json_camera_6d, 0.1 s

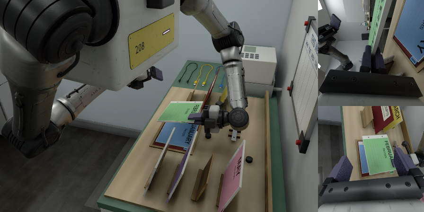R -40 -100 999, 56 13 82, 82 -25 -52, 94. L 127 49 1020, -94 -1 34, 12 93 36, 6. Base. Camera 721, -2 -85 -52
{"right": {"position": [-0.040, -0.100, 0.999], "rotation": [-0.137, -0.959, 0.250, 0.816, -0.252, -0.520], "gripper": 0.094}, "left": {"position": [0.127, 0.049, 1.020], "rotation": [0.316, -0.380, 0.870, 0.121, 0.925, 0.360], "gripper": 0.006}, "base": [0.000, 0.000, 0.000]}

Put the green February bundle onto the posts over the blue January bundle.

{"right": {"position": [-0.040, -0.099, 0.999], "rotation": [-0.138, -0.959, 0.249, 0.816, -0.253, -0.520], "gripper": 0.094}, "left": {"position": [0.122, 0.072, 1.042], "rotation": [0.319, -0.376, 0.870, 0.029, 0.921, 0.387], "gripper": 0.000}, "base": [0.000, 0.000, 0.000]}
